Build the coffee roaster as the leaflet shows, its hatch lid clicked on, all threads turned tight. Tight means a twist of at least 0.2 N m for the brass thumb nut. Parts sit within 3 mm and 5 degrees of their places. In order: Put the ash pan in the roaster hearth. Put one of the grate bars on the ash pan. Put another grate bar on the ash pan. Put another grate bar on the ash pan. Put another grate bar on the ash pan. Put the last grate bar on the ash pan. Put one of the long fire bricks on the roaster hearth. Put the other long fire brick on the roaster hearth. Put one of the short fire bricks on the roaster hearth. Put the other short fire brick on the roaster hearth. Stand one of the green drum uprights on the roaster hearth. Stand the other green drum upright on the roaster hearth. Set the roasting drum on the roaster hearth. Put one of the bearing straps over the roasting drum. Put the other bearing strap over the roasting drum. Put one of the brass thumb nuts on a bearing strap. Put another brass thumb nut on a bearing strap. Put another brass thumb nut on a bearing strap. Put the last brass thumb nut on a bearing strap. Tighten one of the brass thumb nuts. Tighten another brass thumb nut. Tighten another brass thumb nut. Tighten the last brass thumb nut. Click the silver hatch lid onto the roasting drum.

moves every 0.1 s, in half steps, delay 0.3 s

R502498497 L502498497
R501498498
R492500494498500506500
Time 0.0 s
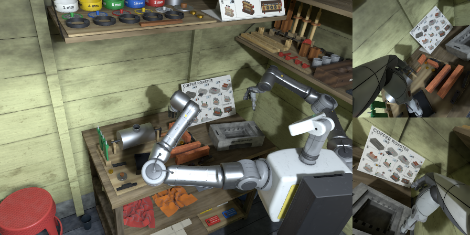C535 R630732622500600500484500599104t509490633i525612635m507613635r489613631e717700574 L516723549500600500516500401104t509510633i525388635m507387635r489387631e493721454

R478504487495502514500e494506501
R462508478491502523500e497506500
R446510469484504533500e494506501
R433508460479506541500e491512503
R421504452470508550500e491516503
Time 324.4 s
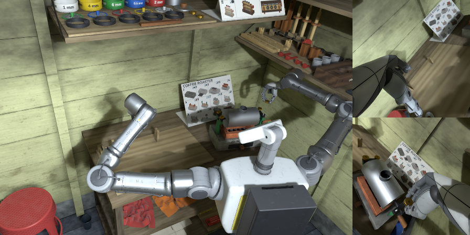C535 R655723619500600500436500577018t515531634i526565636m507564635r489547560e717682525 L467723536500600500512500401104t509510633i525388635m507387635r489387631e441721443

R502550497t500512497
R502566497t500512497
R502566494t500512497
R502556494t500512497
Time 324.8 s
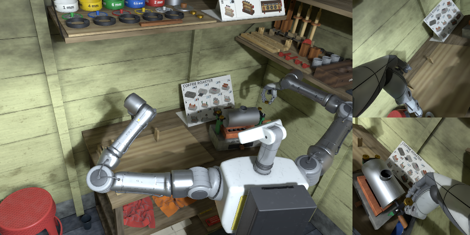C535 R655728618500600500436500577018t515531634i526565636m507564635r489547560e718684525 L467723536500600500512500401104t509510633i525388635m507387635r489387631e441721443

R502538497t500512497
R501516498t500512497
Rt500512497
Rt500512497
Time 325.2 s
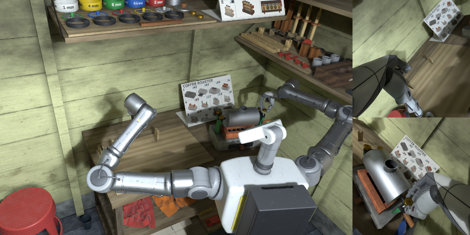C535 R655740618500600500436501577018t515531634i526565636m507564635r489547560e720688525 L467723536500600500512500401104t509510633i525388635m507387635r489387631e441721443

R502498497t500512497
Rt500512497
Rt500512497
Rt500512497
R504498498t500512497
Rt500512497
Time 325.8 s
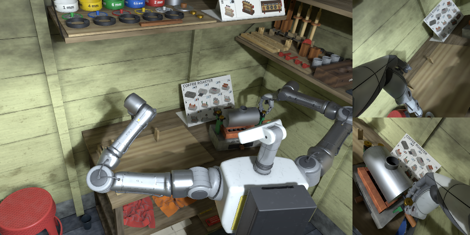C535 R655742618500600500436500577018t515531634i526565636m507564635r489547560e720689525 L467723536500600500512500401104t509510633i525388635m507387635r489387631e441721443

Rt500512497
Rt500512497
Rt500513497i498490497
R500500500t500516495i498489496m500495498
R500500503t500517495e493498507
R502502504t500517495e493498507
R502502504t500516495e493500507
R502504504t500516495
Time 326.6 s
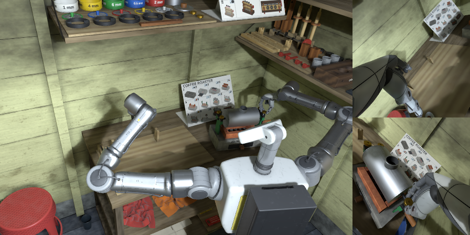C535 R655743618500600500436500577018t515531634i526565636m507564635r489547560e720689526 L467723536500600500512500401104t509510633i525388635m507387635r489387631e441721443

R502504501t500516495
R502504497t500516495
R502502494t500516495
R502502494t500516496
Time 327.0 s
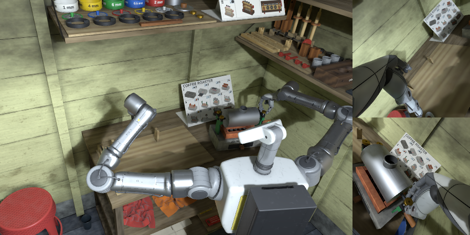C535 R655743620500600500436500577018t515531634i526565636m507564635r489547560e719689526 L467723536500600500512500401104t509510633i525388635m507387635r489387631e441721443

R502502497t500516496
R501500498t500516496
R499500502t500516495
Rt500516495
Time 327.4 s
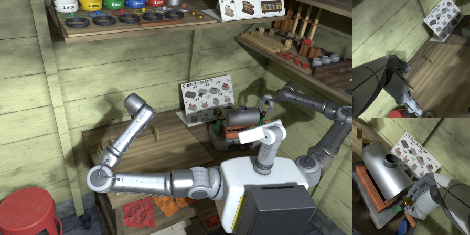C535 R655744619500600500436500577018t515531634i526565636m507564635r489547560e719689526 L467723536500600500512500401104t509510633i525388635m507387635r489387631e441721443

R501500498t500517495
R502500497t500517495
Rt500517495
Rt500516495
